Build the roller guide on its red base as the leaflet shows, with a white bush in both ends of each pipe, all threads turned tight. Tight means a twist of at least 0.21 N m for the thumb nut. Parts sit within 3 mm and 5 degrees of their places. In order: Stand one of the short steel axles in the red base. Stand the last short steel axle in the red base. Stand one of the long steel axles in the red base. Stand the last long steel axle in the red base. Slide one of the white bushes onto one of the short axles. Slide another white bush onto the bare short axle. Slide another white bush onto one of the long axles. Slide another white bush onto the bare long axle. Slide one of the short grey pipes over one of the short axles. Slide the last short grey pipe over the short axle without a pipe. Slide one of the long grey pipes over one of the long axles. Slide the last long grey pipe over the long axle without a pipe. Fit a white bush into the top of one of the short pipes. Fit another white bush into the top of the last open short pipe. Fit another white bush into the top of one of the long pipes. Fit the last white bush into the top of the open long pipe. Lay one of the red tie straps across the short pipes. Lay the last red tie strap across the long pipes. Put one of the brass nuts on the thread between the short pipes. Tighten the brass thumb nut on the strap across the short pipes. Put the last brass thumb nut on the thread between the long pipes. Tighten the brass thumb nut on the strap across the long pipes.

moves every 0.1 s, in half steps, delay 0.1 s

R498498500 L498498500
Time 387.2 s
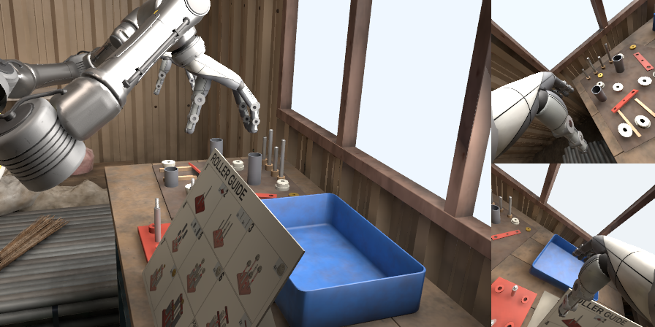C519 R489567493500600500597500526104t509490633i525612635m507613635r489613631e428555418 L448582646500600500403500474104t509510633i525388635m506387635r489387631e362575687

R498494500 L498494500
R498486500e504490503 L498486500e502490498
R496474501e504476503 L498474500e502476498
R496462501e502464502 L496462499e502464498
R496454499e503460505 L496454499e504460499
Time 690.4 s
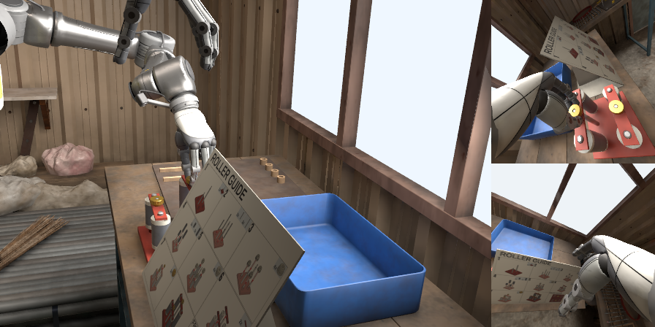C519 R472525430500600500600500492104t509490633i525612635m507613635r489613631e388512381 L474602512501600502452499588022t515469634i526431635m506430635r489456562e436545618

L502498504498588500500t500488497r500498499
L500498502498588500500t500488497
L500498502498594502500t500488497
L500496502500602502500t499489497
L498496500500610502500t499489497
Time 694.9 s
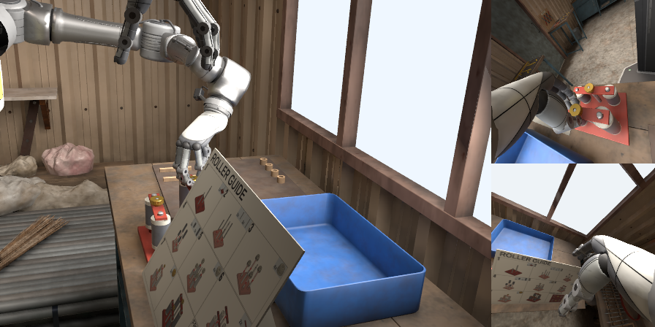C519 R472525430500600500600500492104t509490633i525612635m507613635r489613631e388513381 L475602512501600499564500577023t516468634i526429635m506430635r489453560e442539598

L494496502500560502500t500498500i500501500m500501500
L496498504502510500500t500500499i500499500m500499500
L496498504502452500500i500498500m500498500e498496544
L496498504500408500500t500500499
L497498506500392500500i500498500m500498500
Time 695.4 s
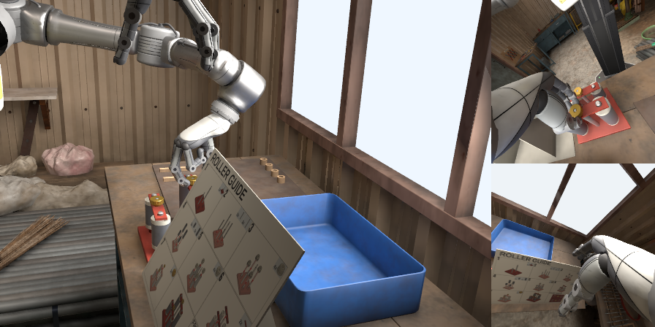C519 R472525430500600500600500492104t509490633i525612635m507613635r489613631e388513381 L475602511500600500585500553026t515470634i526428635m506429635r489453560e443540588

L498498504500390500500t500502500i500498500m500498500e483482604
L498498500498398498500i500498500
L496496500498408498500i500499500m500499500
L496498500496412500500r500501501e484496550
L494498501496414498500i500501500r500502505e479554540
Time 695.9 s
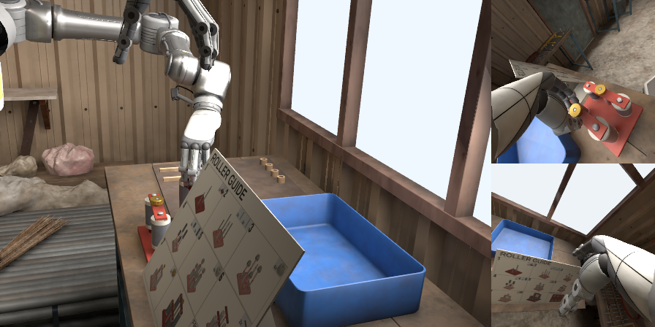C519 R472525430500600500600500492104t509490633i525612635m507613635r489613631e388513381 L475602512500600502506498600030t515471634i526425635m506427635r489453560e439534613

L494500501498412498500t500501500r500503507e476598524
L496498502498404498500r500503507
L498498500498394498500r500501506
L498498498500390496500i499500500r500500504
L498498498500388496500t500500501i499501500m501501500r500500503
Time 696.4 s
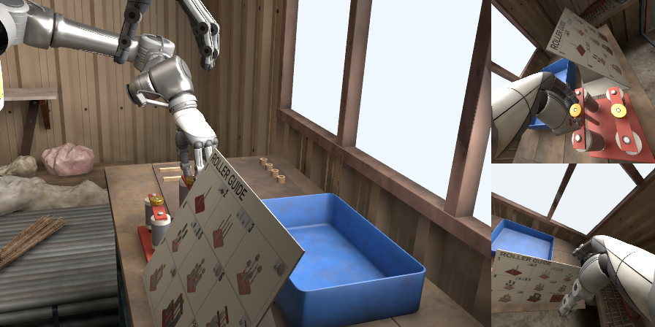C519 R472525430500600500600500492104t509490633i525612635m507613635r489613631e388513381 L474602512499600500420499561030t515472634i526426635m506426635r489457569e435555613

L498498500500388498500t500497501i500505500m501504500
L498498500502396498500e508536399
L496496500502434498500t501495500i500505500m500505500
L496496500502474498500t500496499i499500500m499500500
Lt501492498i499501499m499502499r500500498
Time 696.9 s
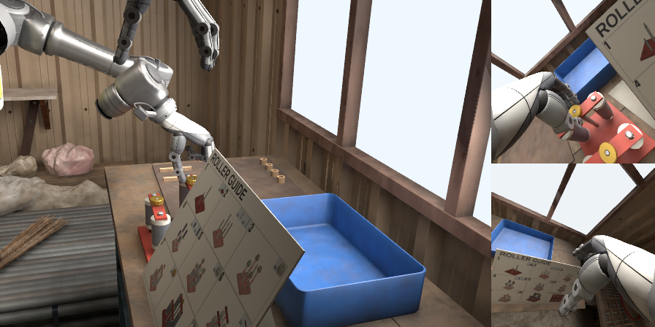C519 R472526430500600500600500492104t509490633i525612635m507613635r489613631e388513381 L474602511500600500401500486025t515471635i526431635m507429635r489457571e436564596

L498498504t501487496i499504498m500504497r500500497
L498498502502508500500t501488496m500504498r500500497
L500498502500546500500t501487497i499506499m500505499r500500497
L500498502500588500500t500488497r500500497e497466585
L498498504498608500500t500487497r500500497
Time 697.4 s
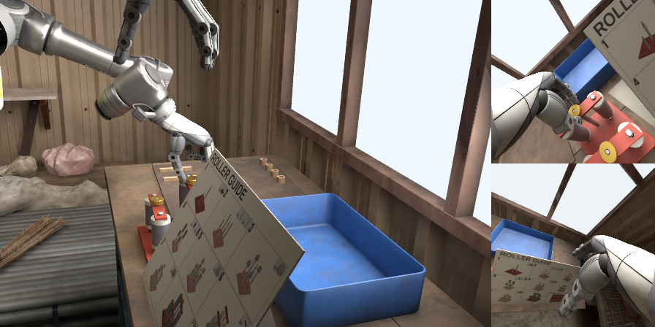C519 R472525430500600500600500492104t509490633i525612635m507613635r489613631e388513381 L474602511500600501400500497023t515469634i525431635m506431634r489457568e436563599

L498498504498612500500t500487497r500500497
L498498504498612500500t500487497r500499497
L498498502498610502500t500488497r500499497
L498498502498604502500t500488497e517406513
L500498504496594502500t500488497r500499498
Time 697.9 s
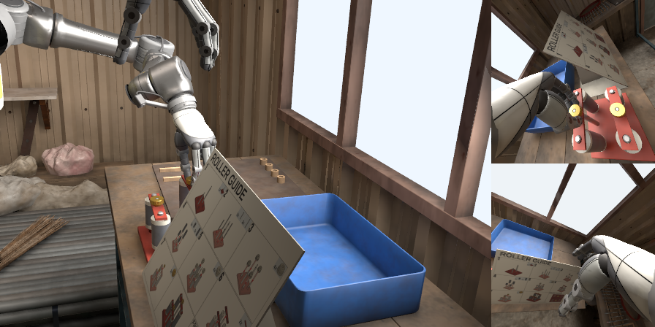C519 R472525430500600500600500492104t509490633i525612635m507613635r489613631e388513381 L474602512501600501446499584022t515469634i525431635m506431635r489456563e435548618

L502498504498588500500t500488497
L500498502498588500500t500488497i500507498r500499499
L500498502498590502500t499489497r500498499
L500498502498598502500t499489497i499507498m500505498
L498498500500608502500t499489497
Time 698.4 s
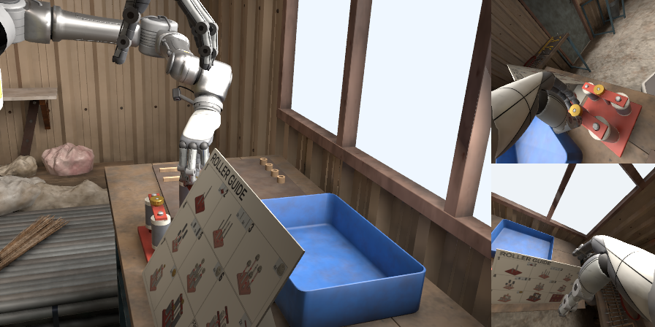C519 R472525430500600500600500492104t509490633i525612635m507613635r489613631e388513381 L474602512501600500527500596022t515468634i526430635m506430635r489454561e440538610

L498498500500612502500t499489497e519504366
L496496500500604502500t499492498i499505498m500504498e511486371
L496496500502564500500t500497500i500502500m500501500
L496496502502516500500t500500499i500499500m500499500
L496496504502458500500t500500499e501496534
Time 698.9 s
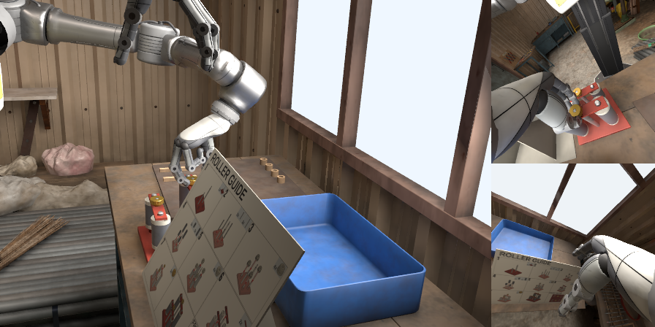C519 R472526430500600500600500492104t509490633i525612635m507613635r489613631e388513381 L475602512499600499591501541023t515469634i526430635m507430635r489453560e443538584

L496498504500412500500i500499500m500499500
L498498504500392500500t500501500i500499500m500499500e487494611
L498498504498390500500t500502500i500497500m500497500
L496498502498400498500e485468582
L496498500498412498500
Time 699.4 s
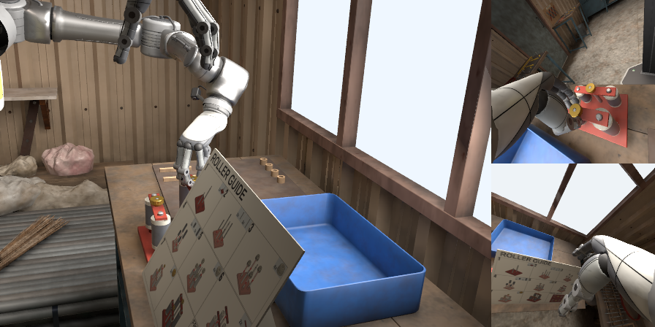C519 R472525431500600500600500492104t509490633i525612635m507613635r489613631e388513381 L475602512500600501541499591028t515471634i526426636m507427635r489453560e441536605

L496498500498418498500r500501502
L494498501498420500500r500502505e485516539
L494498501496422500500t500501501r500501506e481582534
L496500502498414498500r500501506
L498500502500400498500i499501500r500501505
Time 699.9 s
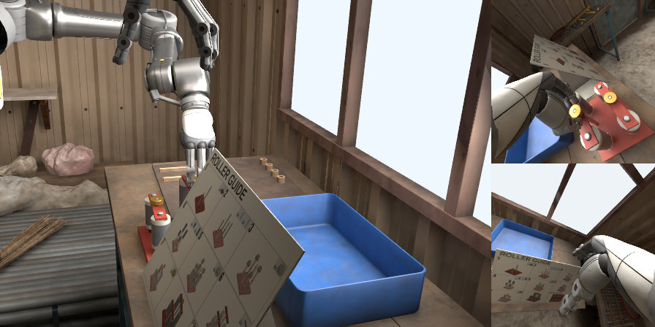C519 R472525430500600500600500492104t509490633i525612635m507613635r489613631e388513381 L474602512499600501466499594031t515472634i526425636m507425635r489455565e437536618

L498498498498390496500r500502504
L498498498500388496500r500501503
L498498498500388498500t501496500i500504500m500503500
L498498500502388498500t501494500i500505500m500505500
L498498502502414498500t500498500i500505500e509528413
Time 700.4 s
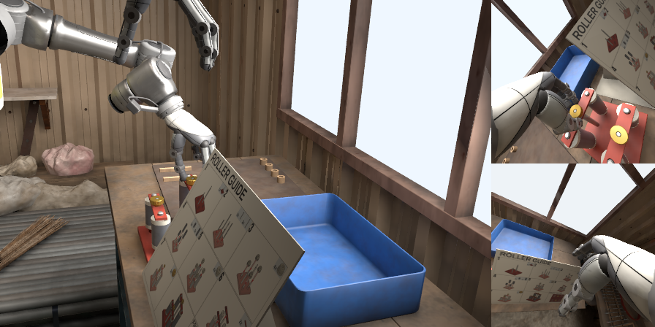C519 R472525430500600500600500492104t509490633i525612635m507613635r489613631e388513381 L474602512499600499403500523030t515472634i525427636m507426635r489456571e437555607

L498498502504458498500t500498500i500501500m501500500
L498498502t501493498i500502499m500501499r500500499
Lt501487497i500504499m500503499r500500497
Lt501487496i499505498m500504498
L498498502500520500500t502480494i499509497m500507497r500500497
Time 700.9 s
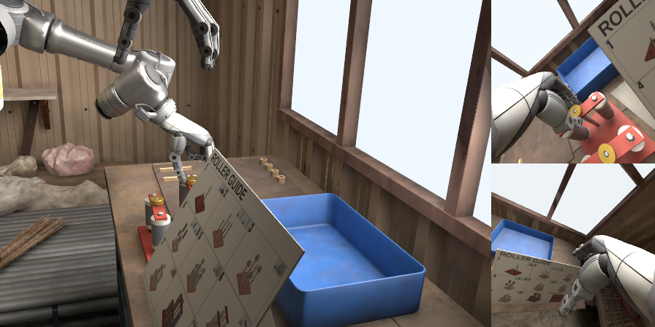C519 R472525430500600500600500492104t509490633i525612635m507613635r489613631e388513381 L474602512500600501401500484024t515470634i526430635m507430635r489456570e438559596

L500498502500556500500t503470489i498515495m499512495r500500497
L500496502498584500500t503468488i498516495m499512495r500500497
L498496502498594500500t504467487m499512495r500500497e491464581
L498496502498594500500t503467487i497515495r500499497
L500496502498594500500t503468487r500499497
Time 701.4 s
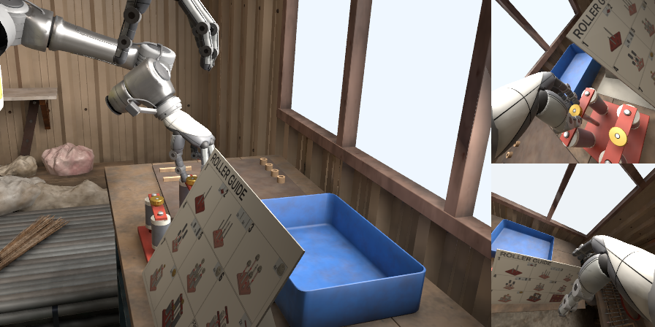C519 R472525430500600500600500492104t509490633i525612635m507613635r489613631e388513381 L474602512500600501407500537021t515468634i526431635m506432634r489456565e437553610

L500496502498594500500t503469488r500499497e499442540
L500496502496594500500t503471489i498515495m501511496r500499498
L500496502496592500500t502472490i498514495m501510496
L500496502498588500500t502473490r500499499
L500496502500588500500t502475491i498513496m500509496
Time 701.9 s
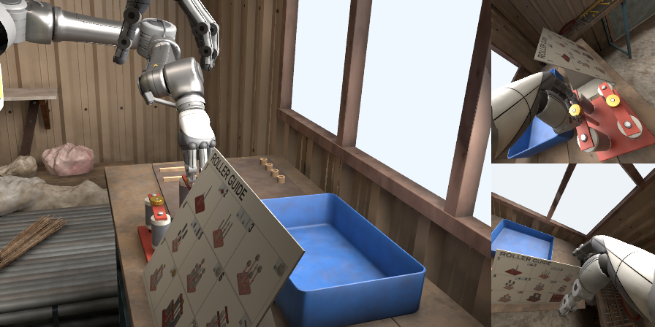C519 R472525430500600500600500492104t509490633i525612635m507613635r489613631e388513381 L474602512501600500468500595021t516468634i526431635m507431634r489455561e437537618

L498496502500590502500t501477492m500509497
L496496500498580502500t501486496i498509498m500505498
L494496501498544502500t500498500i499502500m500501500
L492496501500504502500t500501500i500501499m500498500
L492496503500472500500t500501500i500501499
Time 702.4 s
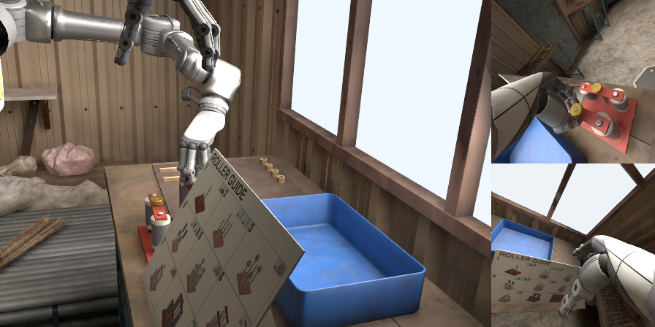C519 R473526430500600500600500492104t509490633i525612635m507613635r489613631e388513381 L475602512500600499534501594021t516468634i526428636m506433634r489454560e441536608

L492494503500462500500
L494488502500476500500m500499500
L496486502t500500499i500499500m500498500
L498490500i500498500
Lt500501500
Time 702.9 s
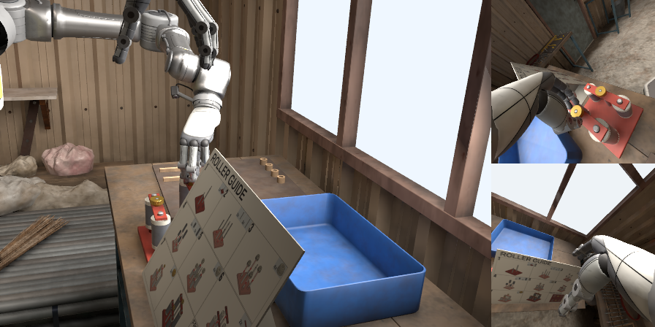C519 R472525430500600500600500492104t509490633i525612635m507613635r489613631e388513381 L474600512500600500515500599025t515470634i526428635m506429634r489454560e440533612

Li500500501r500502505
Lt500500501i500502500m500501501r500503511
Lt500497501i500505500m500503501r500502510
Lt501496501i500506500
Lt501495500i500505500m500505500
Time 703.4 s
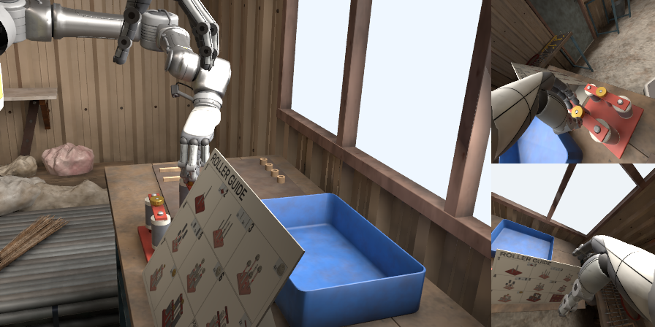C519 R472525430500600500600500492104t509490633i525612635m507613635r489613631e388513381 L474600512500600500515500599024t515470635i526430635m506430635r489457571e440532612

Lt500500499i499500500m500505500
Lt500500499m500505500
Lt501489497i499506498m500502498r500500499
Lt501488498m500502498r500500498
Lt501490498r500500497
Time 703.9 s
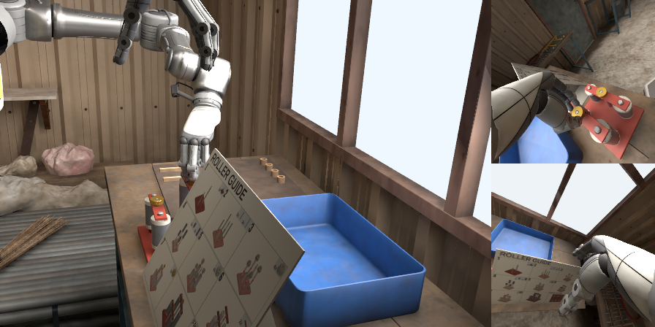C519 R472525430500600500600500492104t509490633i525612635m507613635r489613631e388513381 L475600512500600500515500599017t516466634i526433635m506433635r489456570e440532612

hold
Lt500495499m500503499
Lt500494499i499503500r500499499
Lt500493498i499504499m500504498r500499498
L496504502t500492498i499504499
L496508502t500491497i499505499m500505498
L496510504t501490497i499505499r500500499
L496514504t501489496m500506497r500500499
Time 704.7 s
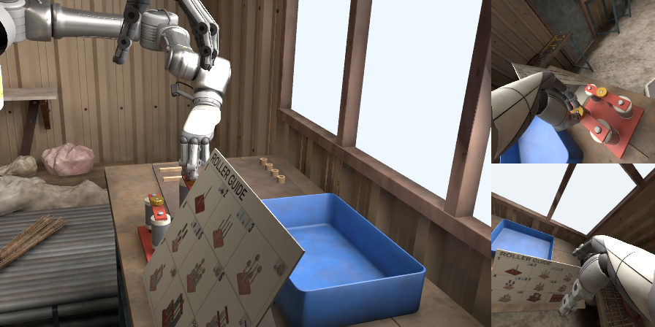C519 R472525430500600500600500492104t509490633i525612635m507613635r489613631e388513381 L475599511501600499515500599011t517462633i525436635m506433635r489456566e440532612

L498518504t501488496i499506498
L498522504t501486495m500507497r500500499
L496524504t501485495i499507498
L496528504t501484495m500508497r500499499
L498532504t501483494i499508498r500499499
L496534504t501482493i499508497m500509496r500499499
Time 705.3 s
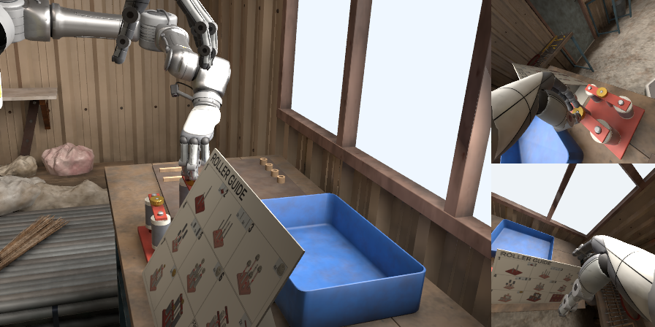C519 R472525430500600500600500492104t509490633i525612635m507613635r489613631e388513381 L475599511501600499515501599011t517462633i525436635m506433635r489455565e440533612

L496536504500500502500t502480493i499509497r500500499
Lt502479492m500510496r500500499
Lt502478492i498509497r500500499
L496536504t502477491r500500499
Lt502476490i498510496m499511495r500500499
L499538506502514502500t502475490i498511496
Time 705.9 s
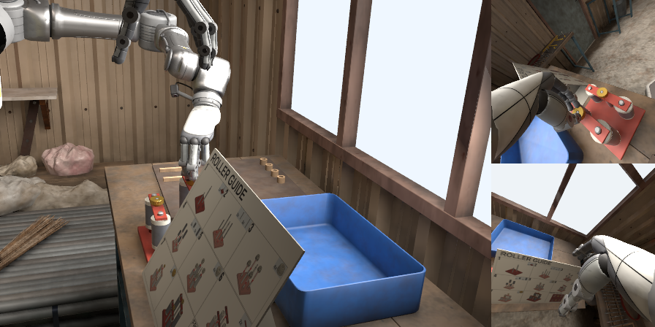C519 R472525430500600500600500492104t509490633i525612635m507613635r489613631e388513381 L475599511501600499514501599011t516463633i525437634m507434635r489455563e440533612

L499538506502550502500t503474490m499512495r500499499
L499536506500580500500t503473489i498512496
L498536504500592500500t503472488m500513494r500499499e515536410
L498536504502596502500t503471488i498513495e511522395
L497536506502596502500t503472488r500500499e506520387
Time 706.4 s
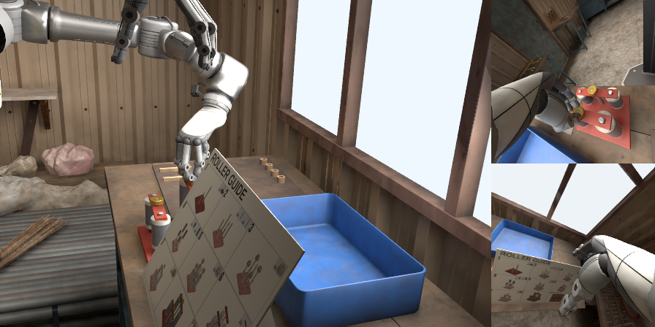C519 R472525430500600500600500492104t509490633i525612635m507613635r489613631e388513381 L475600511501600498559501581010t517462633i525436634m505435634r489454562e442537600

L495536508502580500500t503472488e502516403
L495536508502546500500t503472488
Lt503472488
Lt503472488
Lt503472488
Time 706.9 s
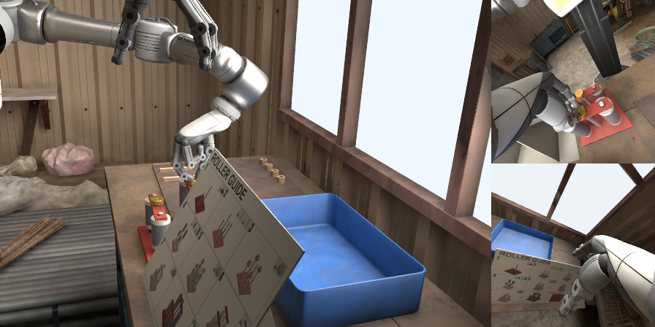C519 R472525430500600500600500492104t509490633i525612635m507613635r489613631e389513381 L475600510499600499592501540008t517461633i524435634m506439633r489454561e444537581

Lt503473488
Lt503473488
L495530514t503474489i499514496m500508496
L495514514t501483494i500509498m500503498r500501503
L495500514t499499500i501500501m501496501r500501506
L495492514t498510501i502493501m501489502r500503509
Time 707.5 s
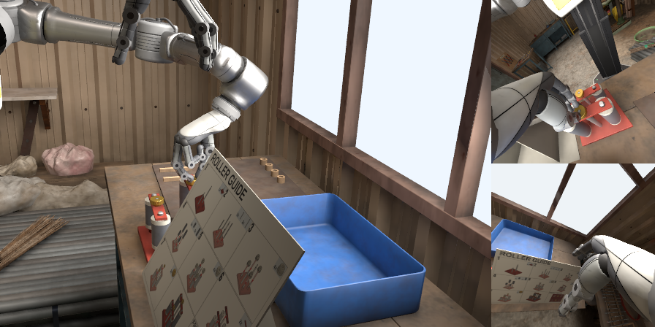C519 R472526430500600500600500492104t509490633i525612635m507613635r489613631e389513381 L475599510499600499592501540008t517461633i523435634m505439633r489454561e444537582

L493488513t497515501i502490501m501486503r500502507
L492490505500502498500i502490500r500501505
Lt499506500i501496500
L498498498m500499500
Lt500499500
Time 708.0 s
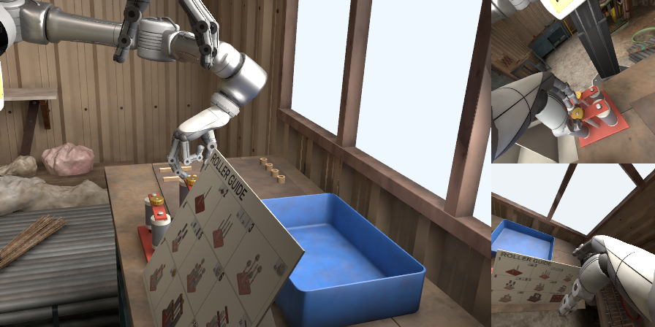C519 R472525431500600500600500492104t509490633i525612635m507613635r489613631e388513381 L474598512499600499592501539034t514475634i526424635m507425636r489456571e444536583

hold
hold
L496486504
L496472504t500501500i500499500m500498500
L497454512t499505500i500495500m500494500
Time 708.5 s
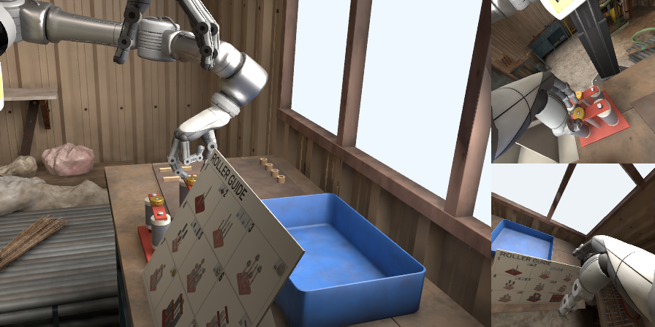C519 R472525430500600500600500492104t509490633i525612635m507613635r489613631e388513381 L474596512499600500592501539033t515474634i526425635m507425636r489456572e444534584

L498442524t499508500i500492500m500491500e502466518
L498436548t499509500i500491500m500491500
L498434572
L497440589
L496448593e492474567
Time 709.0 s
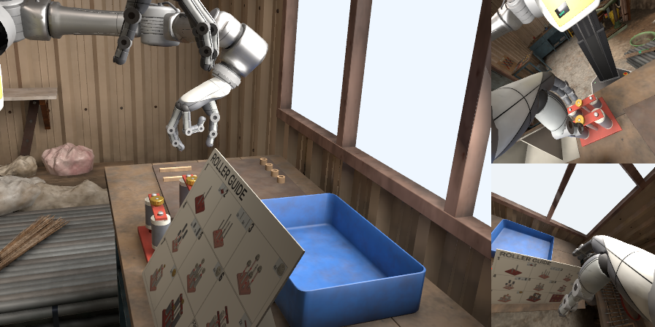C519 R472525430500600500600500492104t509490633i525612635m507613635r489613631e388513381 L475582521500600500592500538052t513483634i526415635m507415636r489456572e444527594

L497464587e489480559
L496478575e488488549
L496496552
L499512530
L497514514
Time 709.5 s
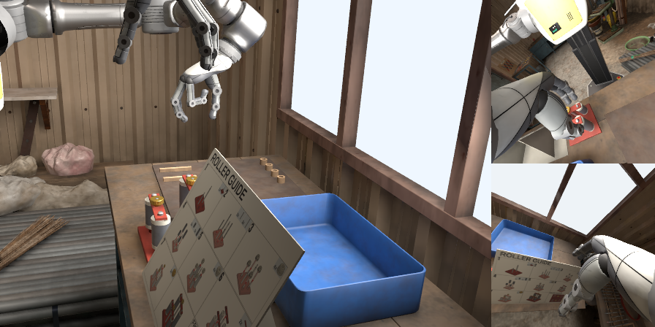C519 R472525430500600500600500492104t509490633i525612635m507613635r489613631e388513381 L474574541500600499592500539053t513484634i526415635m507414636r489456572e440522611

hold
hold
hold
hold
hold
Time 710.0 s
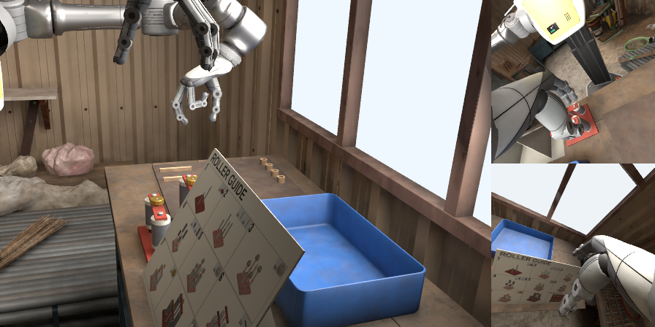C519 R472525430500600500600500492104t509490633i525612635m507613635r489613631e388513381 L474575543499600500592501539053t513484634i526415635m507414636r489456572e440523612

hold
hold
hold
L498498502
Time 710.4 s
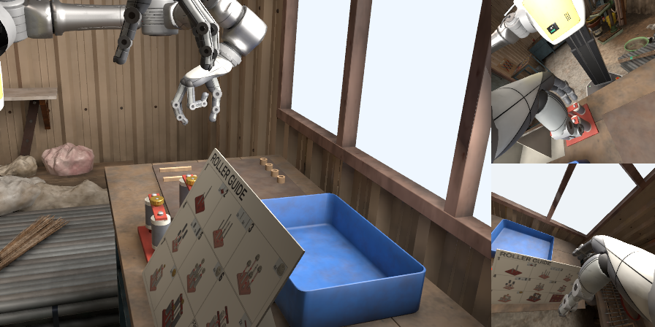C519 R472525430500600500600500492104t509490633i525612635m507613635r489613631e388513381 L474575543499600500592501539053t513484634i526415635m507414636r489456572e440523612

done
